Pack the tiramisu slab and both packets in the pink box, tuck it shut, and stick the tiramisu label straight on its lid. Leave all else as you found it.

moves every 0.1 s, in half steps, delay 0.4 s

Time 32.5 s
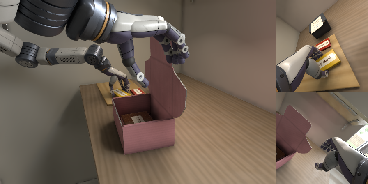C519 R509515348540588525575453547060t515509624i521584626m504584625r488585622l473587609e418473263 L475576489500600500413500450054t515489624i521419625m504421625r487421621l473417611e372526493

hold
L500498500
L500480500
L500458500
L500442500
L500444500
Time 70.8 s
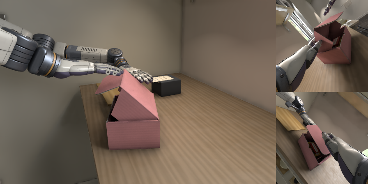C519 R464540389526594522572466560029t556604574i526643597m505653602r482645597l460623585e433479281 L494563448525588459453548574031t556396574i525353590m505347602r483355597l460377585e394517481

R496548538 Li502503504
R511548513e501524518 Li501503505
R518548503 Li501503505
R526544500 Li501503505
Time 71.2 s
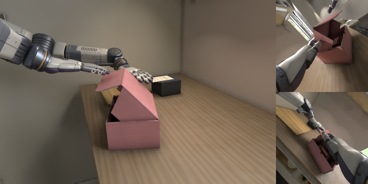C519 R452545407523596516578471556029t556604574i526643597m505653602r482645597l460623585e443484304 L494563448525588460453547574031t556396574i527353590m505347602r483355597l460377585e394517481

R528538500
R522524499r500499501 Li500503504
Li500503504
Rr500498502 Li499503504
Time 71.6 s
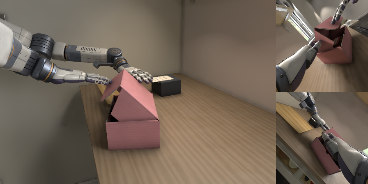C519 R454554410523596516579472555029t556604574i526643597m504653602r482645597l460623585e444490311 L493563448525588460453547574031t556396574i527354593m505347602r483355597l460377585e394517481

Li499504505
Rr499498503
R502506498 L498506500i499504505
R496516496 L492510497i499504506
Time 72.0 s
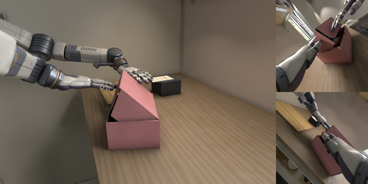C519 R457558410524596516578471555029t556604574i526643597m505653602r483646596l460623585e443492310 L493563448525588460453548574030t556396574i528355594m505347602r483355597l460377585e394517481

R492524493500498502500 L488514497502498500500
R492530495r498497502e496512500 L490516497
R494532498r497497502 L490518499i501504504
R498532500r497499500 L492518499i501504504
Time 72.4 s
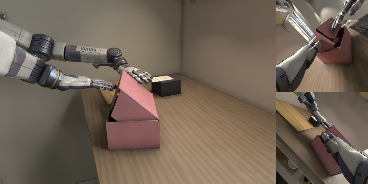C519 R456558409524596516578471555029t556604574i526643597m505653602r484645597l460623585e443493310 L493563448525588459453548574030t556396574i527356596m505347602r483355597l460377585e394517481

R498528500r496501498 L492520501
R498518500r496503497 L492522501
R496508502 L490526501i500501501
R496502502r496504497 L488528501i500501500
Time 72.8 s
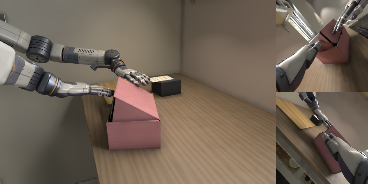C519 R455564409523596516578472556029t556604574i526643597m505653602r484642600l460623585e442495310 L491565447526588459453548574029t556396574i527358599m505347602r483355597l460377585e391519483

R494490500r497504496 L490526501i501501500
R486468493r497503496 Li502501500
R495444482r497503495e505464480 Li503501500
R518432471e506442466 Li503501499e502494506
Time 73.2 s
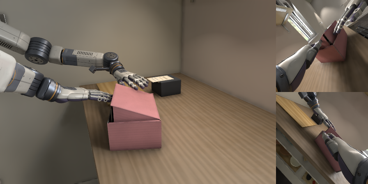C519 R454567408523596516578472556029t556604574i526643597m505653602r483642601l460623585e442498310 L489568447526588459453548574029t556396574i526358599m505347602r483355597l460377585e389521483

R542442467498500504500r502500500e503440458 Li502500498
R550472469496500506500e498458464 Li502499497
R542498477r502499500 Li502498496
R523506487r501504495 Li502497495
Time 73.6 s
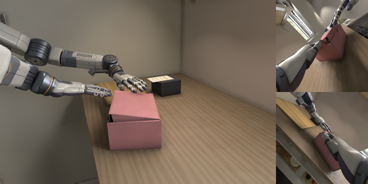C519 R452560406523596516578472556029t556604574i526643597m505653602r480643600l460623585e442495308 L488571447526588460452548574029t556396574i526358600m505347602r483355597l460377585e388522483

R506502496500500502500 Li502497494
Li502496493
Li502496492
Rr500499500 Li501497494
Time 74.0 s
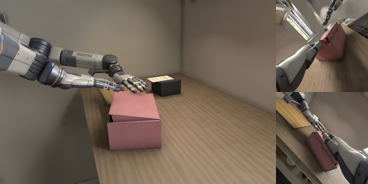C519 R461555401520597514579475556029t556604574i526643597m505653602r482640604l460623585e442487302 L488571447526588460452547574029t556396574i527358599m505347602r483355597l460377585e388521483

Rr499503496 Li499501500
Li498502504
L502498500
Li499502503
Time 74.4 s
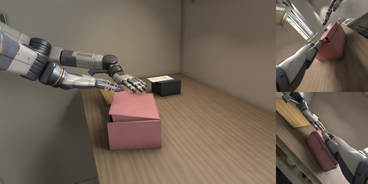C519 R461555400520597514579476556030t556604574i526643597m505653602r483642601l460623585e442487301 L488571448526588460452547574031t556396574i528354593m505347602r483355597l460377585e388521484

Rr500503496
Rr500499500
Rr500503496
R500502500
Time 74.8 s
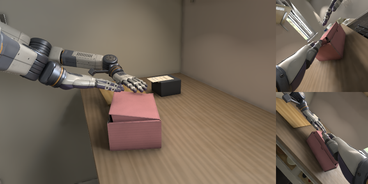C519 R461555401520597514579476556030t556604574i526643597m505653602r482642601l460623585e442487301 L488571448526588460453547574030t556396574i527356596m505347602r483355597l460377585e388521483

R500516498
R502534498500498500500
R502546496
R500546496500498500500e496524504 L500498502
R498542496e496522504 L499486516500494500500
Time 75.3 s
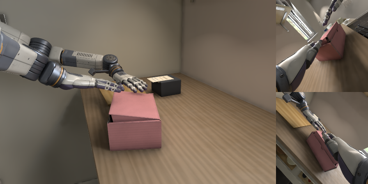C519 R461555401520597514579476556030t556604574i526643597m505653602r483641602l460623585e442487301 L488571448526588460453547574029t556396574i527357597m505347602r483355597l460377585e388521483

R498538500e498518506 L498472534500486500500
R498536500e496522506 L498456554500476500500
R498534500r499503496e496522506 L498446566500470500500
R500522500 L498450560500472500500
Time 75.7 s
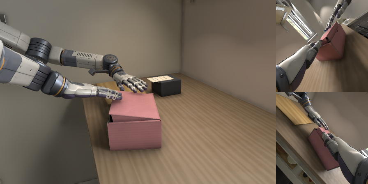C519 R461563400520597514578476557029t556604574i526643597m505653602r483642601l460623585e441491301 L488570448526588460453547574029t556396574i527357597m505347602r483355597l460377585e388521483

R500508500r499503495 L499462544500480500500
R503488492498496502500i501500500r500502496 L500480524500488500500
R507470484498494504500r500502495 L501492510
R511458483498492504500i500500501r500500499
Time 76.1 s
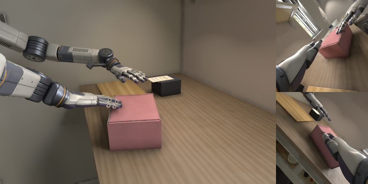C519 R461570400520597515578475557030t556604574i526643596m505653602r483643600l460623585e440495302 L488562457531588465442547567029t556396574i527357597m505347602r483355597l460377585e381519492

R509458485498492502500r500500499
R505472488
hold
hold
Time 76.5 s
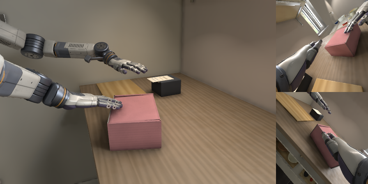C519 R461568398519597514577476559030t556604574i527644596m505653602r482645598l460623585e440494300 L488557463534588468436547561029t556396574i527357597m505347602r483355597l460377585e377517497

hold
hold
hold
Lt509506503i499504504m500501502
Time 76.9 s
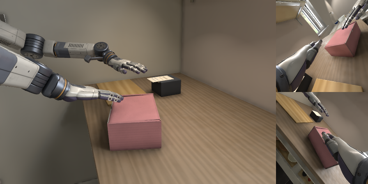C519 R462562396518597514575477562030t556604574i527644597m505653602r482645597l460623585e440489297 L487557463534588468436547561029t556396574i527357597m505347602r483355597l460377585e377517497

Lt522530518i498510510m500511510r501505505l500501501
Lt515559536i496524520m499523517r502515513l503503504
Lt483582544i496532522m499536519r504529520l507509510
Lt446584531i497524515m500531512r503523515l510517515
Lt449557513i498514507m500522506r502515508l508513511
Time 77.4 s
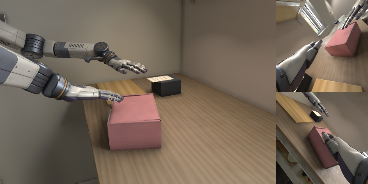C519 R463562396518597514575477562030t556604574i527644597m505653602r482645597l460623585e440489297 L487557463534588468436547561030t558397575i526358598m505347602r483355597l460377585e377517497

Lt469530499m500510501r501512504l504506505
Lt488512497i500502501r501509503l501503502
R502498498 L502500500t492497500i500505502m500506500r501510502l501506504
R511496489500494500500e499482488 L505502510498488496500t495485500i500512501m500513500r500513501l502510506
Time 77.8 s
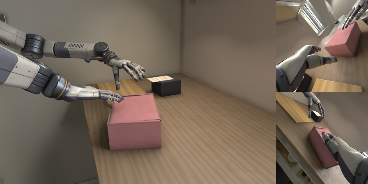C519 R463562396518597514575477562030t556604574i527644597m505653602r482645597l460623585e440489297 L488557463534588468436547561081t551482624i522389622m504384624r486381617l467387596e377517497

R524494473500488502500 L511504521499476492500t497486501i500511501m500513500r500512500
R539490450498480502500 L512506529499466488500t499489500i500510500m500512500r500511500l501508503
R552486433498472502500 L514504529499464486500t500489500i500510500m500512500r500511500l500507503
R565484420498466502500e483422453 L514504531499462484500t500489500i500511500m500512500r500511500l500511502
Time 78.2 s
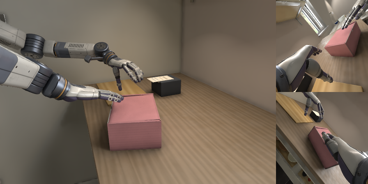C519 R463562396518597514575477562030t556604574i527644597m505653602r482645597l460623585e440489297 L488557463534588468436547561096t518510624i521395625m504395625r487394622l471396602e377517497

R567482418498464502500 L514504529499462484500t500490500i500510500m500511500r500511500
R567482418498464502500 L514506531497464484500t500498500i500509500m500505500r500505500l500506500
R567480422498466502500 L514506529497464484500t500498500i500505500m500504500r500505500l500505500
R567478424498468502500e506424530 L514506527497464482500i500501500m500501500l500505500
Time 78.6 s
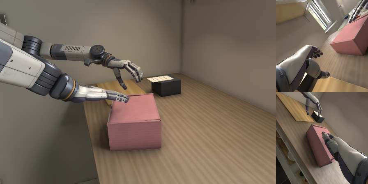C519 R470561388515598515567478571030t556604574i527644597m505653602r482645597l460623585e438481289 L490558468546585475429552547066t515492625i521411626m504412625r487410622l472407608e372519498

R559482432498470502500e503460518 L516502527497466480500t500493499i500503499m500503500r500503500
R542492445496476504500e502492506 L514506529497466482500t500499499i500502499m500501500e518478505
R526496464498484504500e502504502 L514508527497464482500i500501500e515502491
R511498483e502502500 L516506529497464480500t500502500i500499500e513516481
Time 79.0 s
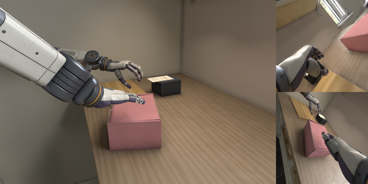C519 R483557371511598517547480586030t556604574i527644597m505653602r482645597l460623585e437463287 L494559475560579488425561527048t515485625i521423626m504422625r487420622l473418609e368520500

L516506529497464480500
R500500502498500500500 L516506529497466480500
L514508527497466480500
L515506523497468480500
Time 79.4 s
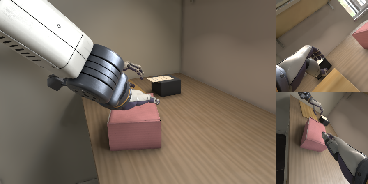C519 R493554360506598517532482593030t556604574i527644597m505653602r482645597l460623585e437458289 L497559481571570502430571508043t515482624i521425625m504424625r487423622l473421609e371515502

L513506519497472482500
L509502515499482488500
L504502506500492494500
L500500502500498498500
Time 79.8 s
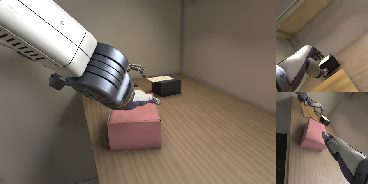C519 R493554360506598516531483593030t556604574i527644597m505653602r482645597l460623585e437458290 L500560487578560518441580491044t515483624i521424625m504424625r487423622l473421609e374521496

hold
hold
hold
L516504505t500496500i500504500m500505500r500505500l500506500
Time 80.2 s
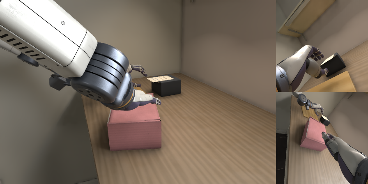C519 R493554360506598516532483593030t556604574i527644597m505653602r482645597l460623585e437458290 L502561490580553528450585483044t515483624i521424625m504424625r487423622l473421609e377525490

L533510510t500495500
L543510513i500504500m500505500r500506500l500505500
L541508513t500497500i500504500m500505500r500506500l500505500
L539504513500498500500t500497500i500504500m500505500r500506500l500505500
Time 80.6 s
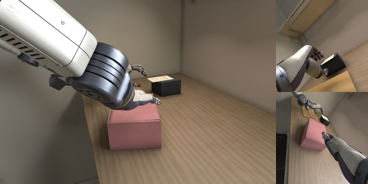C519 R493554360506598516532483593030t556604574i527644597m505653602r482645597l460623585e437458290 L502561491580553528450585482043t515482624i521424625m504424625r487423622l473422609e377525490

L533502510t500497500i500504500m500505500r500506500l500505500
L522500507t500497500i500504500m500505500r500506500l500505500
Lt500496500i500504500m500505500r500506500l500505500
Li500504500m500505500r500506500l500505500
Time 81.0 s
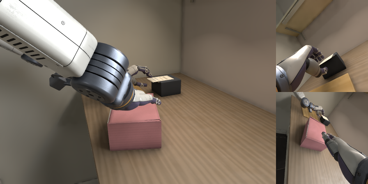C519 R493554360506598516532483593030t556604574i527644597m505653602r482645597l460623585e437458290 L510563493580553528450585482032t515477624i521430625m504432625r488431622l472430609e384524485

Lt500496500i500504500m500505500r500506500l500505500
Lt500496500i500504500m500505500r500506500l500505500
Lt500496500i500504500m500505500r500506500l500505500
Lt500496500i500504500m500505500r500505499l500505500
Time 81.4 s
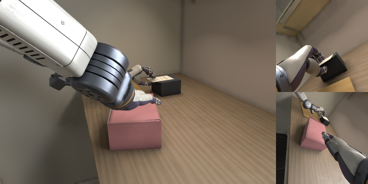C519 R493554360506598516532483593030t556604574i527644597m505653602r482645597l460623585e437458290 L514563495580553529450585482022t515473624i521435625m504438625r487439622l472436609e389523480

Lt500496500i500504500m500505500l501505500
Lt499496500i500504500m500500499r500501499
Lt499495500i500504500
Lt500495500i500504500l500501500
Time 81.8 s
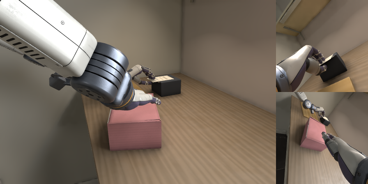C519 R493554360506598516532483593030t556604574i527644597m505653602r482645597l460623585e437458290 L514563495580553529450585482012t516469624i521440625m504444626r487446622l472442609e389523480

L500498500t500495500i500505500
L500484500t500495500i501500500
L498468500500500498500t501496499i500503499l500501500
R500500500 L496458498500500496500t501490496i499506497m500502499
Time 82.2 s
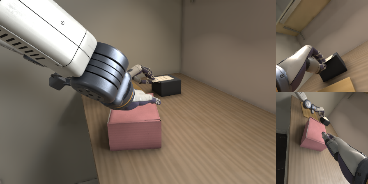C519 R493554360506598516532483593030t556604574i527644597m505653602r482645597l460623585e437458290 L514563495580553529450585482004t515463624i521445625m504444625r487447621l473447609e389523480

L492452495502500494500t502485493i499509496m500504498r501502499e484488531
L486442495505500488500
L482434495505500484500t502488495i500509496m500504498l500501500
L480438493505500480500
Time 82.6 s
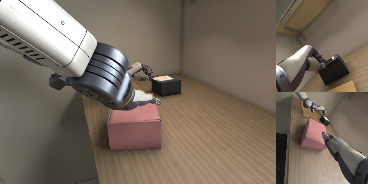C519 R493554360506598516532483593030t556604574i527644597m505653602r482645597l460623585e437458290 L514559495580552529451585482000t515460624i521446626m504444625r487447621l472448609e388523482

L480448495505500480500t501489496i499509497
L488470495505502488500
hold
hold
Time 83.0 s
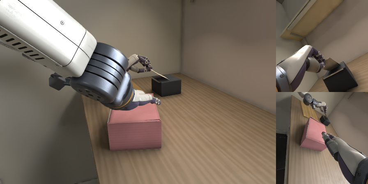C519 R493554360506598516532483593030t556604574i527644597m505653602r482645597l460623585e437458290 L511547494584545531458589485000t515457623i521447625m504445624r488449621l472448609e384521488

L500500500500500498500
hold
hold
hold
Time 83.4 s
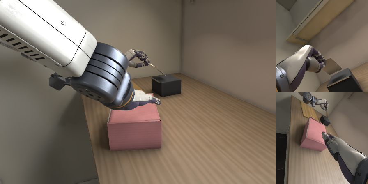C519 R493554360506598516532483593030t556604574i527644597m505653602r482645597l460623585e437458290 L509541493587538531464593487000t515457623i521447625m504445624r488449621l472449609e381521491

hold
hold
hold
L500502500
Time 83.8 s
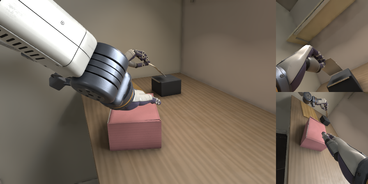C519 R493554360506598516532483593030t556604574i527644597m505653602r482645597l460623585e437458290 L509541493587537531465593487000t515457623i521447625m504445624r488449621l472449609e381521491

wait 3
L495498488
L490498471500502500500
L482498445500506500500
L473498422500510500500e484510505
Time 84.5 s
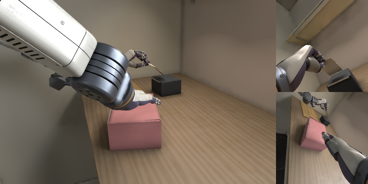C519 R493554360506598516532483593030t556604574i527644597m505653602r482645597l460623585e437458290 L509541493587537531465593487000t515457623i521447625m504445624r488449621l472449609e381521490

L468496406500510500500e484512503
L467496398500512500500e486514499
L465496393500512500500e489518491
L465494392500512500500e491518487
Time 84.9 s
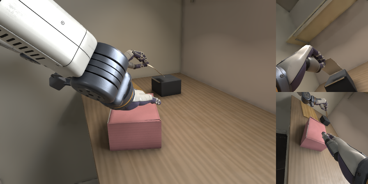C519 R493554360506598516532483593030t556604574i527644597m505653602r482645597l460623585e437458290 L507541485588537529465593488000t515457623i521447625m504445624r488449621l472449609e380522491

L463496391500512500500e493518486
L465498393500512500500
L465496393500512500500
L465496393500512500500
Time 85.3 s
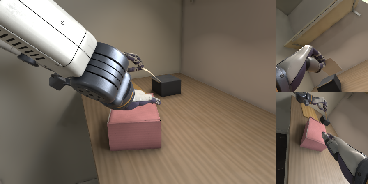C519 R493554360506598516532483593030t556604574i527644597m505653602r482645597l460623585e437458290 L500540465590537522464593491000t515457623i521447625m504445624r488449621l472449609e377525490

L465494395500512500500
L465496393500514500500e508518470
L465496392500514500500e512516467
L467496398500512500500e512518463
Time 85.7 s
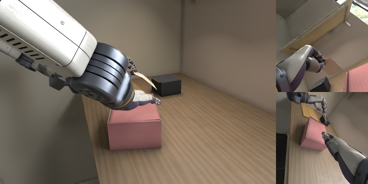C519 R493554360506598516532483593030t556604574i527644597m505653602r482645597l460623585e437458290 L493539443591538515463593494000t515457623i521447625m504445624r488449621l472449609e376529486

L472498412500510500500e510518465
L478498430500508500500e508514470
L485498455500506500500t501490496i500510496m501505498
L490498471
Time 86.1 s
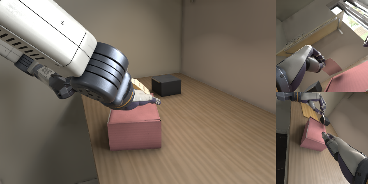C519 R493554360506598516532483593030t556604574i527644597m505653602r482645597l460623585e437458290 L487538421592538507462593497000t515457623i521447625m504445624r488449621l472449609e377533480

L495500486
hold
hold
hold
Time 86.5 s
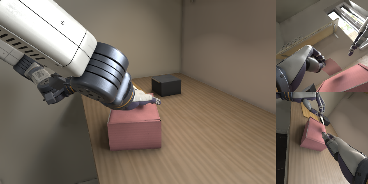C519 R493554360506598516532483593030t556604574i527644597m505653602r482645597l460623585e437458290 L483538408593538502462593499000t515458623i521448625m504446624r488449621l472449609e379536474

R505504522500498500500e505510508 L504510502494494500500
R509506547500494500500e516522525 L508522501488488499500
R515512575500490500500e523532542 L510534499
R518516589500488500500e528540556 L510538499
R514532591500490500500e526556556 L506540502
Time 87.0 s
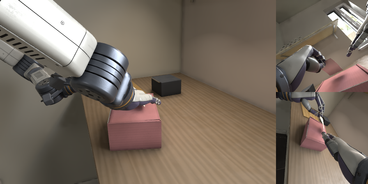C519 R493554360506598516532483593030t556604574i527644597m505653602r482645597l460623585e437458290 L482538407593538502462593499000t515458623i522448625m505446624r488449621l472449609e379537473

R509546579 L500540502
R503554548 L494536500
R500552524502498498500 L492530497
R500550506 L494524498
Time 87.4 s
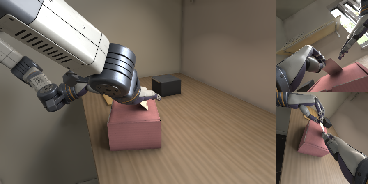C519 R495556372505599517526483595030t556604574i527644597m505653602r482645597l460623585e441464298 L484543407593537505463593492000t515458623i522448625m505446624r488449621l472449609e379539469

R500542502 L496518500t501492497i499506497m500503498
R500530500i500500499r500499501 L498510500t500497499i499502499m500501499
Ri500498502m499497504r500499502 Lt500501500i500499500m500499500r500499500l500499500
Rm499496505r500499502 Lt500503500i500497500m500497500r500496500l500496500
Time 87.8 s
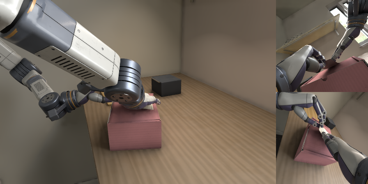C519 R496566384504599517523483596030t556604574i527644597m505653602r482645597l460623585e445474306 L483551407593537505463593492000t515458623i522448625m505446624r488449621l472449609e378541467

Ri500498503m499495506r500497503 Lt500505500i501495500m500495500r500494500l500495500
Ri500497504 Lt501507500i500492500m500495501r500492501l500489500
Ri499496505m498494507r500496505 Lt501507500m500496501r500493501l500492500
Ri499495506m498494507r500497504 Lt501506501l500494500
